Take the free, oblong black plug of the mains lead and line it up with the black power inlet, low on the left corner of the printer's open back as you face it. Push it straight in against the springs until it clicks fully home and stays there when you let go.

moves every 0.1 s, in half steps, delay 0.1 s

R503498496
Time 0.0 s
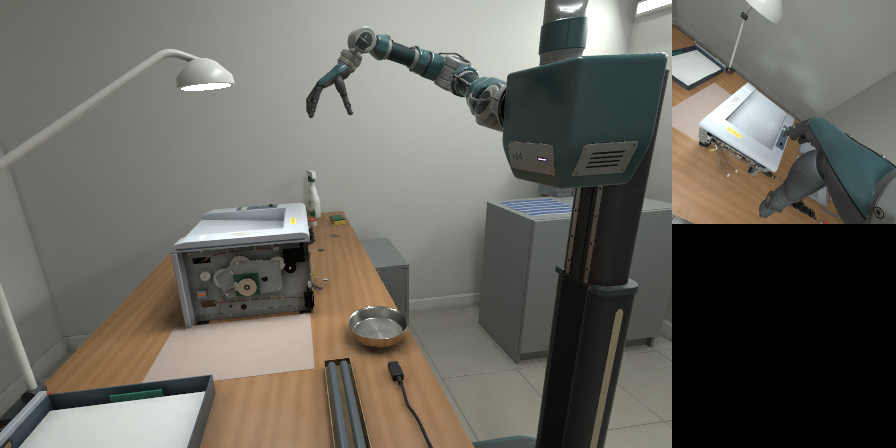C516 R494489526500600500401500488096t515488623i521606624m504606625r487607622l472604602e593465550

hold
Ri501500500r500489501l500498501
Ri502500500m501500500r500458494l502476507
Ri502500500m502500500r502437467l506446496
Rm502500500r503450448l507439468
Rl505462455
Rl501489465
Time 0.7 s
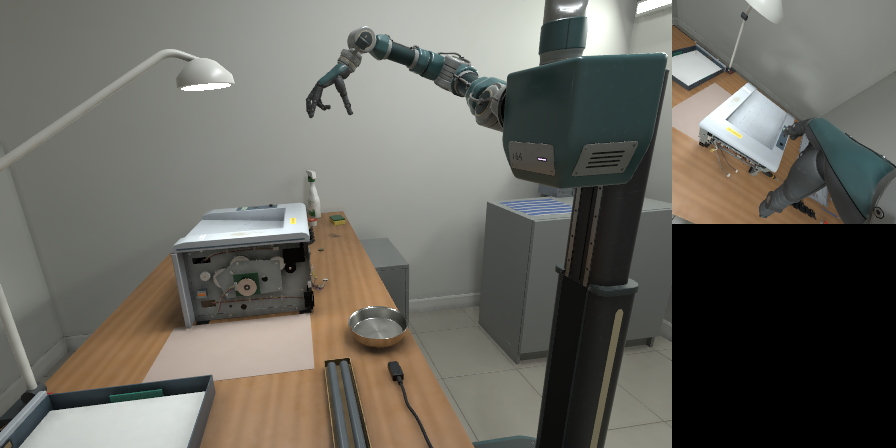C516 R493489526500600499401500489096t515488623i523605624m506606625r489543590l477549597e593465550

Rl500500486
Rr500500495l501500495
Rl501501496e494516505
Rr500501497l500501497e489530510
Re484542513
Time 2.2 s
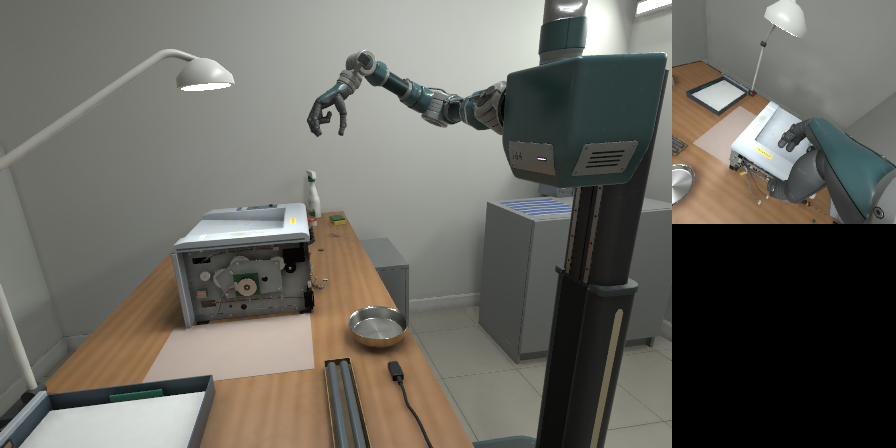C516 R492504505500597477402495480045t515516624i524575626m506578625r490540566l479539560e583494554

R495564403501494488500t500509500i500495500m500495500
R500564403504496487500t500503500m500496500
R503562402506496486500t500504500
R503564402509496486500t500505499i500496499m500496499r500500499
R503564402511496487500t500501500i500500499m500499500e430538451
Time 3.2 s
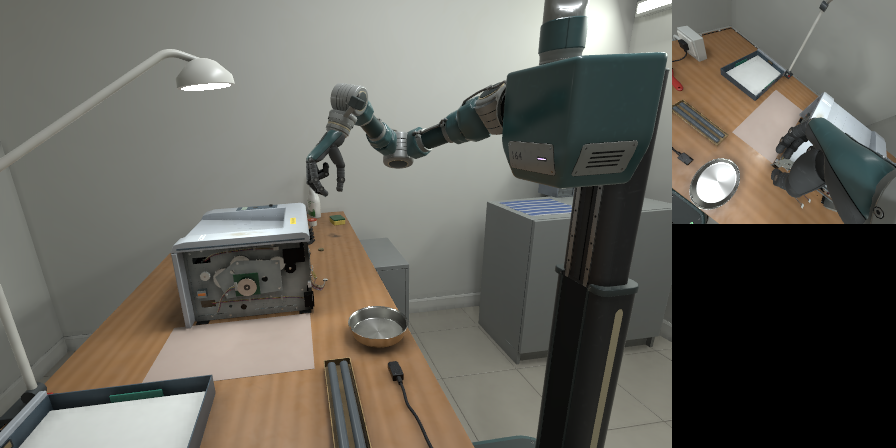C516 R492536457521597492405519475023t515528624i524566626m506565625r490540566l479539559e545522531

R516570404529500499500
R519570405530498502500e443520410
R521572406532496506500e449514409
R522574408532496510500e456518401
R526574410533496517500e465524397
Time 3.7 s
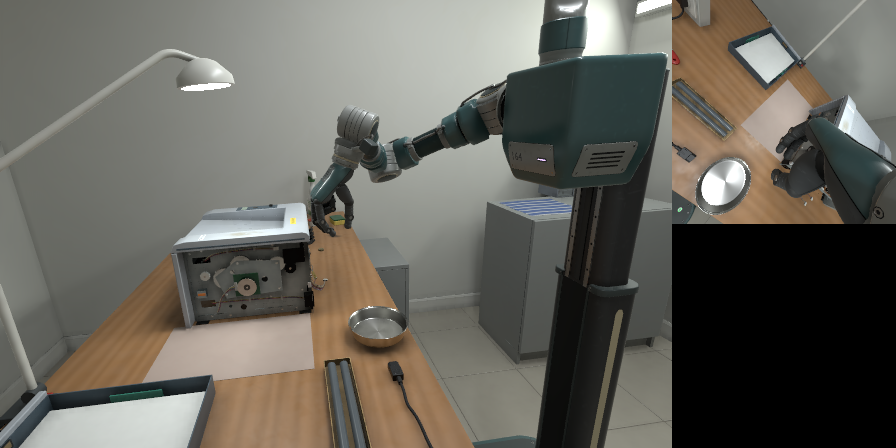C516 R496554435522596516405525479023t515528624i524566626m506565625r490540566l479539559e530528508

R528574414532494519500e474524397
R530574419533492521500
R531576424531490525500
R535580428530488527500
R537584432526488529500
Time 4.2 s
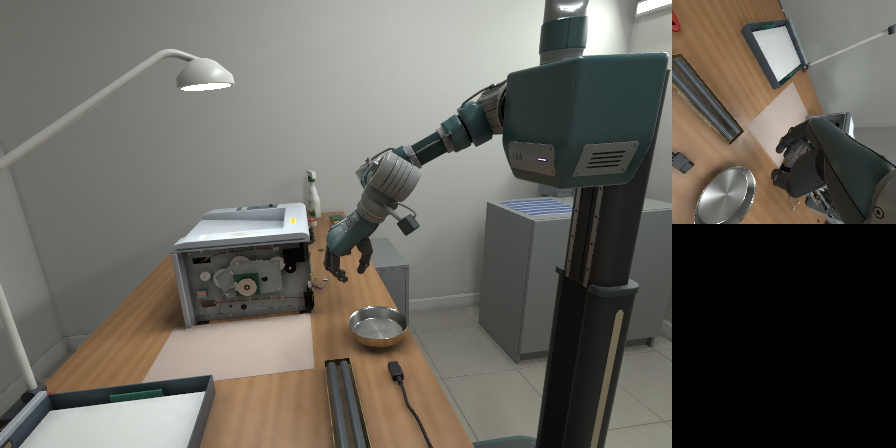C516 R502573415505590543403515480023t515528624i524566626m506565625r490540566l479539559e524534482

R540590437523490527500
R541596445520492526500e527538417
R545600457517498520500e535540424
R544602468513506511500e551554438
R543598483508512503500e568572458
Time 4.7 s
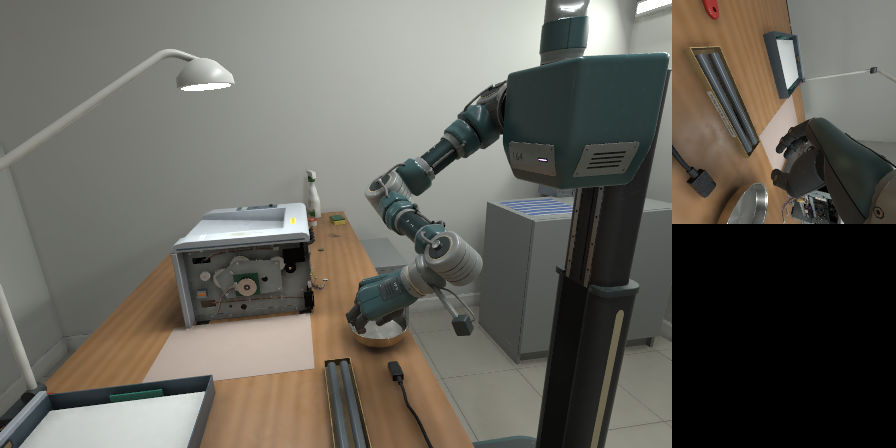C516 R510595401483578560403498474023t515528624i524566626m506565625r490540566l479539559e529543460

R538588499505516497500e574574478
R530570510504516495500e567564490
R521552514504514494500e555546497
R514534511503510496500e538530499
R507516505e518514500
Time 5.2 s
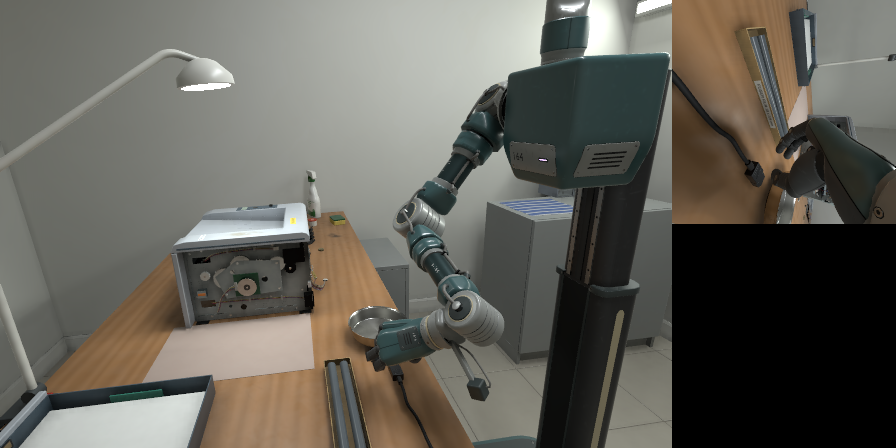C516 R518615401492575566401501487023t515528624i524566626m506565625r490540566l479539559e545559453

hold
hold
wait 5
R503500501
R505502504
R505506506
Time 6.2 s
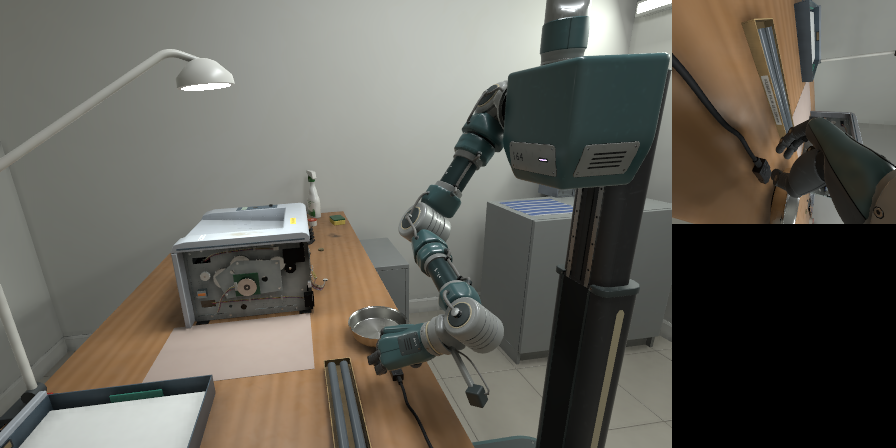C516 R519617402493574567401501489023t515528624i524566626m506565625r490540566l479539559e548561453

R505508506
R505508504
R505508504
R505508504
R504508503
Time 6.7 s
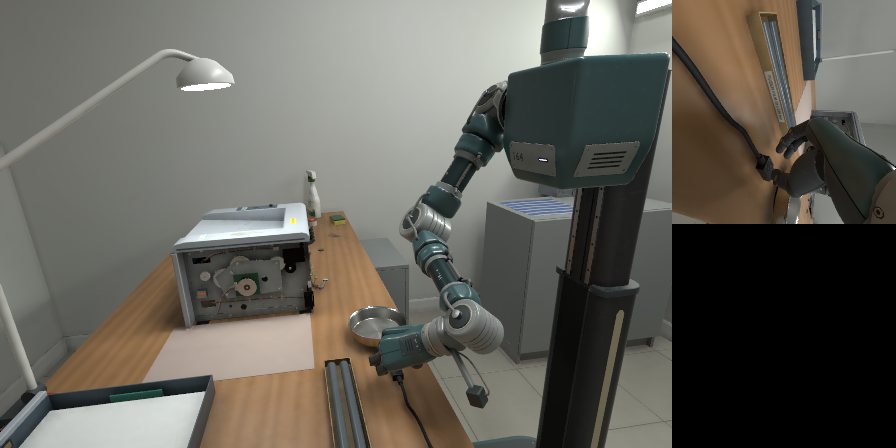C516 R520619403493574567401501489023t515528624i524566626m506565625r490540566l479539559e548562455

R501508502
R500510500
R502510499
R502510499
R503510501
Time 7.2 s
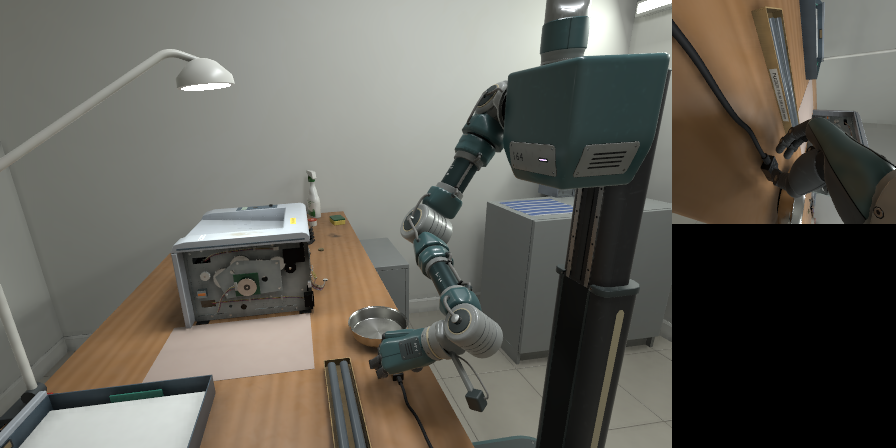C516 R520621404493574567401501489023t515528624i524566626m506565625r490540566l479539559e549562455

R503510501
R503498501
Rt503499501
hold
Rt503499501
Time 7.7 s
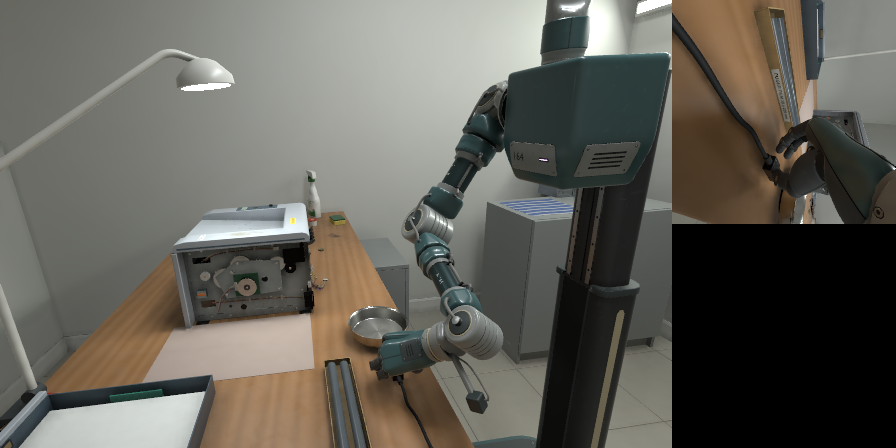C516 R520622404493574567401501489023t514528624i524566626m506565625r490540566l479539559e549562455

hold
R502500499
hold
R503504501
R505504502501500497500
R512504501
R514504502501500497500
R517506503501500497500
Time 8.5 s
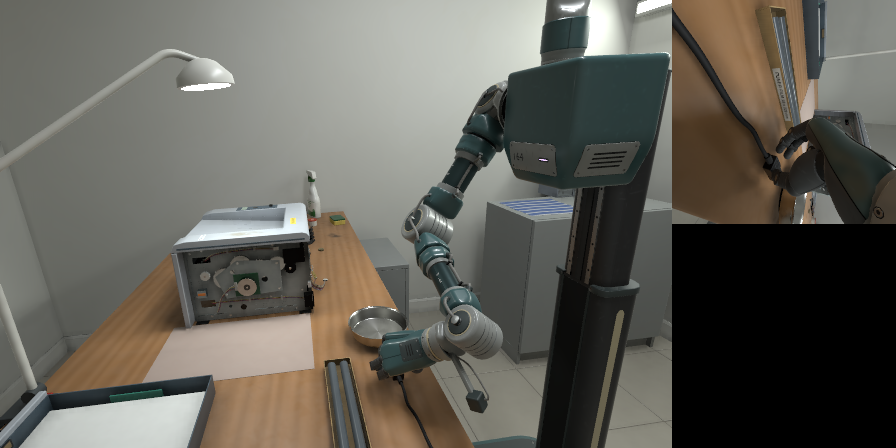C516 R521622404494574567401503489022t514528624i524566626m506565625r490540566l479539559e550563455

R515506503500500496500t503499500
R514506502500500496500t504499500
R512504501500500496500t501501500i500494500m500495500
R509502500
R507502501i500499500m500494500
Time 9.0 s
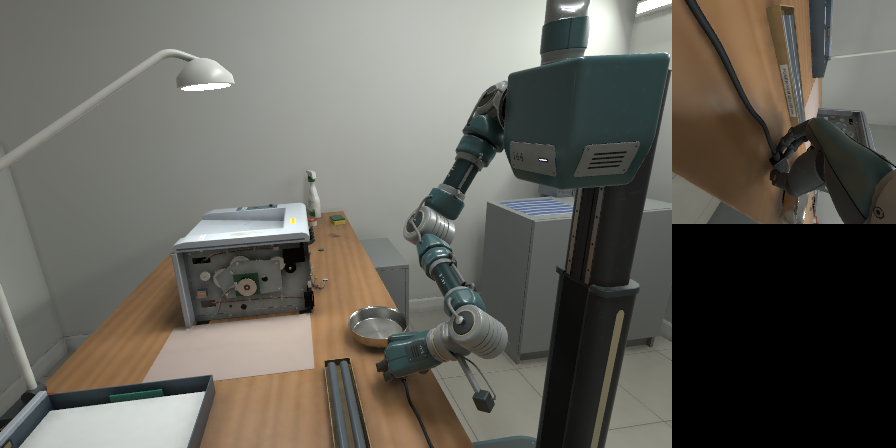C516 R524623404497574567401506489024t517527625i524566626m506565626r490540566l479539559e551564455

Rt499504499i500498499m500499499
Rt502524492i498489496m500491495r500500499l500500499
Rt505543480i497478491m499481489r500500497l501500497
Rt508552469i496473488m499474485
Rt509547471m499474485r500500497l501501497
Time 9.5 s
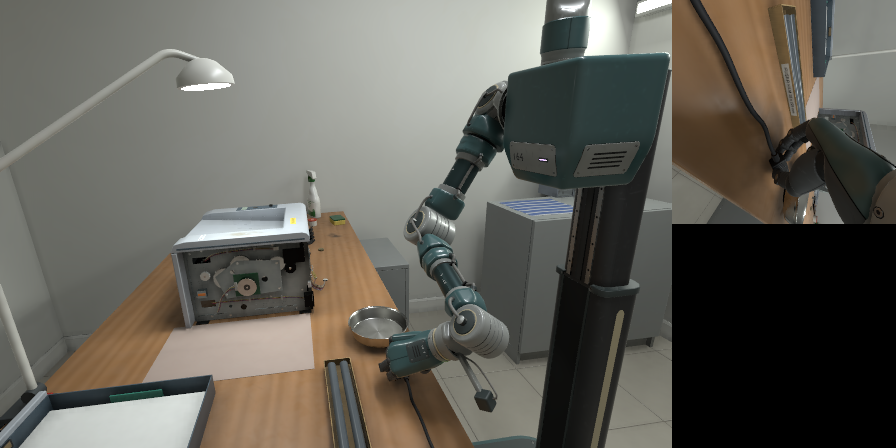C516 R525623404497574567401507489014t514531623i524560625m506561625r490540564l479539558e551564455

Rt509546471m500473484r500500497l501501497
Ri497474487
Rt508545472m500474484r500500497l500500498
Rl500500498
Rm500475485r500501497l500500498
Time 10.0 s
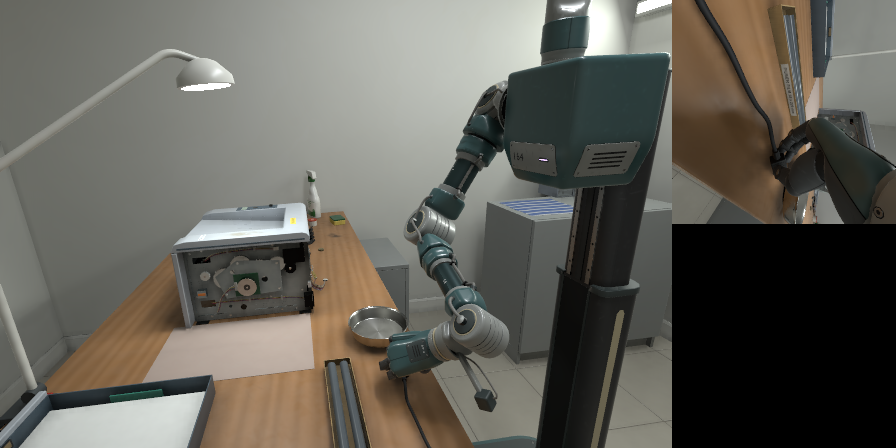C516 R525623404497574567401507489011t516534623i522560625m505560625r491540560l479540554e551564455

hold
hold
R500500500497498499500r499501499l500501499
R500496500493492499500
R496488502487486497500
R492480502483482497500t504545472r500501499l500501499
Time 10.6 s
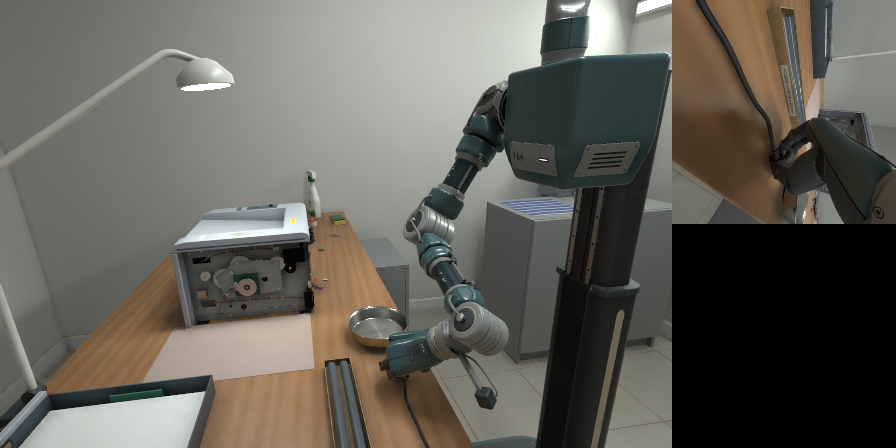C516 R524622404496575566401507486011t518534623i522560625m505559624r490542557l479541552e550564457

R487474502479476495500t502543474i497474487m499479487
R487470502475472495500t498537480i498478490m500484491r500501499
R484462504476470497500t497533484i498481492m500486493
R482456505477468498500t498538480i496479490m500484491e468470573
R481454503478466500500t497533484i495482492m500486492e467466571
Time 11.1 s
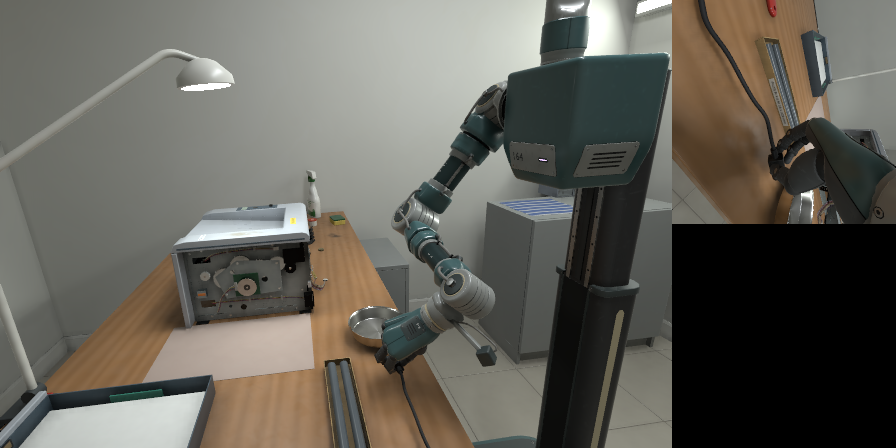C516 R521616404487586549407506465010t520533623i526559625m505557624r490543556l478542551e545561472

R479452504478466500500t498535482i494481492m497483490
R479448504480466501500t501539478i492481491m496479487
R478444505482466505500t505542474i494476488m499476485
R476440506483464506500t506543473i494474487m502475484
R475438508482464509500t504539477i496476488m499477486e482446574
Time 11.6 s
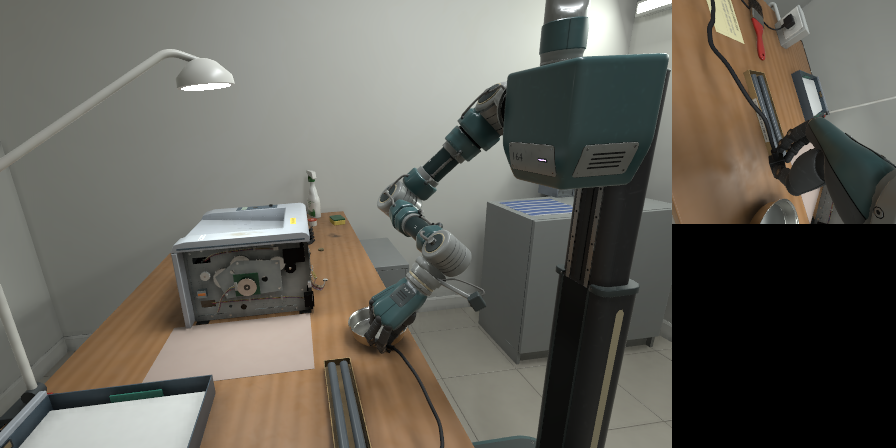C516 R515604405474593528421496439010t515535623i524560625m505560625r490543556l478542551e538552489

R474434511483464511500t502533483i497479490m499480489
R475434513486464512500t503535482i496478490m499480488
R476430515487466514500t502531486i496481492m498482490
R476428515488466515500t503534483m498480488
R475428517489466519500t504532484i492486493m501481489
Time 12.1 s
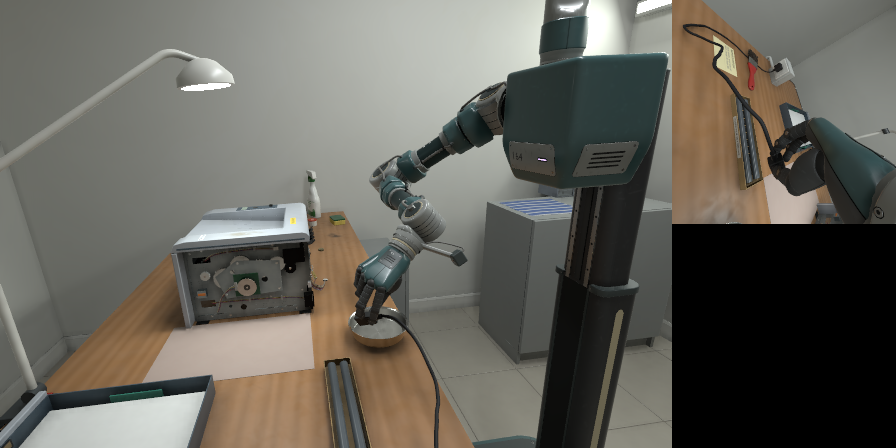C516 R508588407460592505444480419009t514534623i529557624m504560625r490543556l478542551e535539507

R474428520490466521500t508533483i492476489m504486493e508434568
R476426524489468522500t509534481i492470486m503488495e514434567
R478426527489468522500t510538477i491467483m502486493
R481428532491468522500t510540474i491466481m501485491
R480428535492468524500t509542473i490463479m500484491
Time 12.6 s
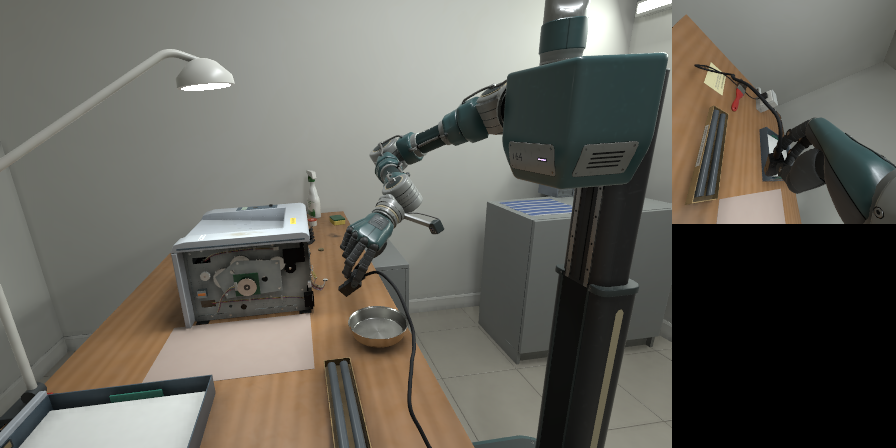C516 R501569412446583484474465410000t514540622i526561626m504549621r490543556l478542551e538524523

R482430539490470525500t508543472i490461478m499486492
R483432542489470526500t508544471i490460477m499491496
R486436548489472526500i489458476
R489440553490472528500
R492448558490472528500i488456474m499492496
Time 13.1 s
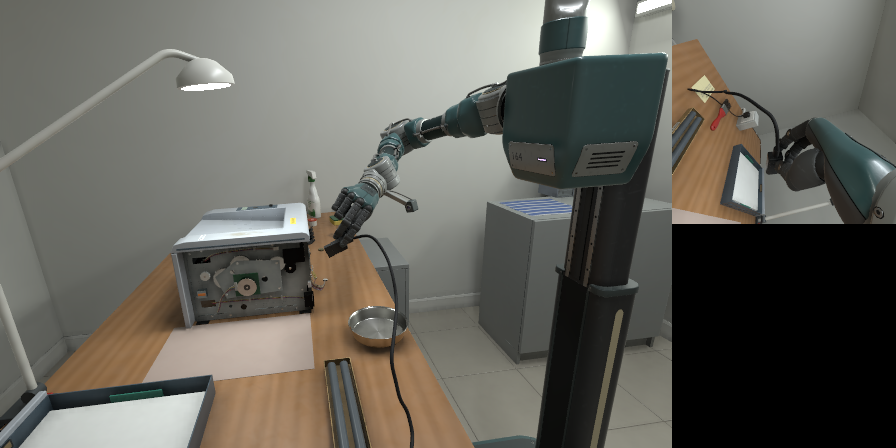C516 R496551422436567462506456411000t515542622i527562627m506544620r490543556l478542551e549511538

R496458563487472527500
R500470570486474525500
R503482577483474524500t508543471i488455473m499493497
R506498582481474523500t509542473i488458477m498486490
R508518586478474523500t509542472i488456475
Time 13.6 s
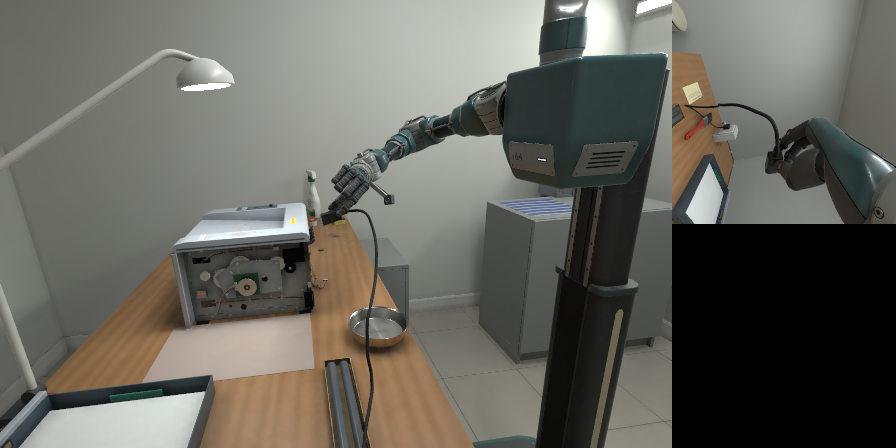C516 R494541438434547441536452420000t515542622i527563627m506544620r490543556l478542551e565511547

R510540585478478518500
R511560582480486510500
R512578572492496497500
R511590562504506487500
R509596547511510481500
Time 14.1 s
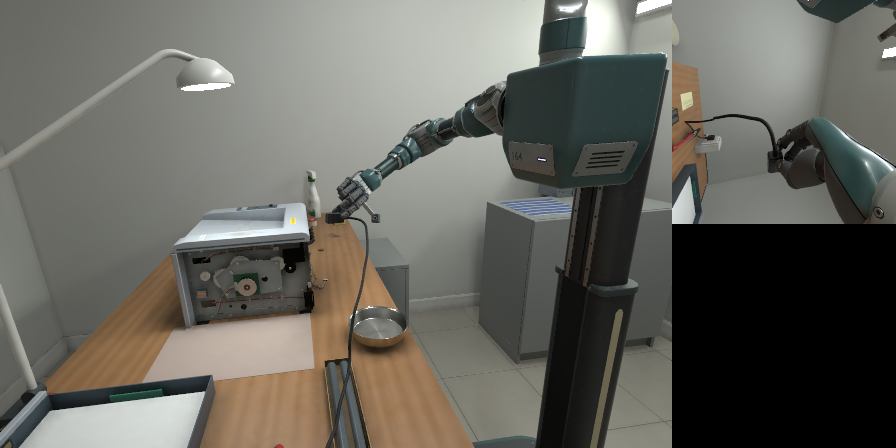C516 R496551459438528427553445435000t516543622i527564627m505542619r490543556l478542551e572514549

R506602538512512480500
R501606529511510481500t510541473m499487491
R497608524511510481500
R495608516509508482500
R493608513510508484500t511539474i487452474m499494495
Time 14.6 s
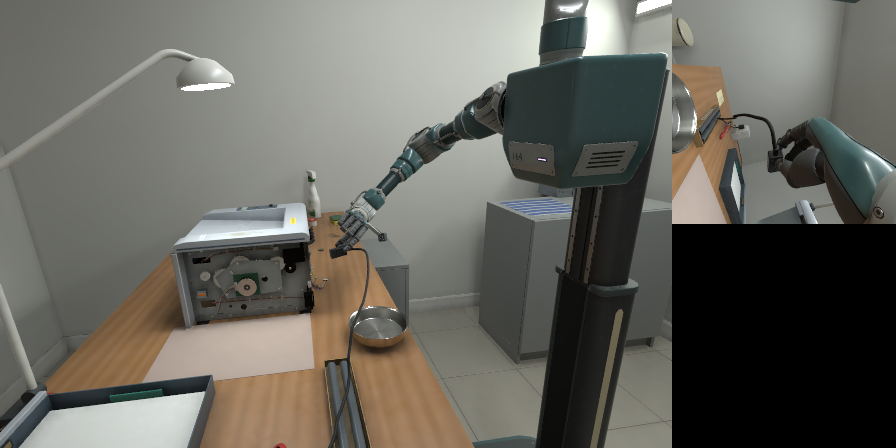C516 R496578469438544435537444426000t515545622i528565628m505536616r490543556l478542551e572520547

R494598505510508488500e477544473
R492582502509508491500
R493560499505506493500
R495544498
R499522498t511534479i487452475m500496497
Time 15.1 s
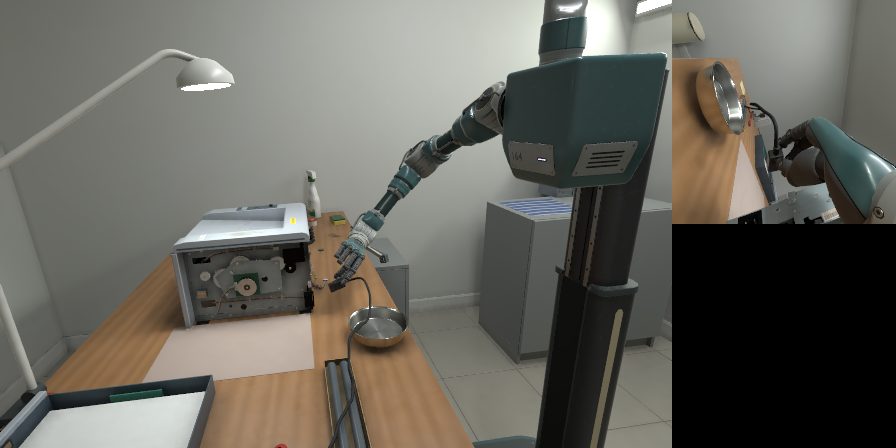C516 R493601471439554442527445421000t515546622i528566628m505535616r490543556l478542551e568531541

R501508497502500499500t511528484i488455478m500498499r500501499
Rt510521490i489459481m500501501r500501498l500501499
Rt509515494i490463485m500504503
Rt508515494i491465486m500505503r499500500
Rt508519492l500500501
